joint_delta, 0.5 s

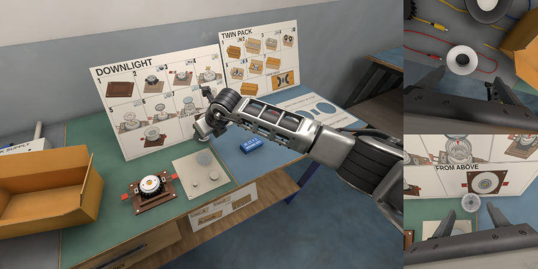R joints 64 10 -77 72 -132 64 20, 562 42 861, 41 26 -88, 67 -74 9, 70. L joints 63 136 -97 112 -76 59 8, 83 568 920, 2 -5 -100, 62 -78 6, 110. Torso joints 431. Base. Head 6 46. Camera 120 9 1306, 69 7 -72, 11 -99 0

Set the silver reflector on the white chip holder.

L496463438458460435536500 B500500500 E500500
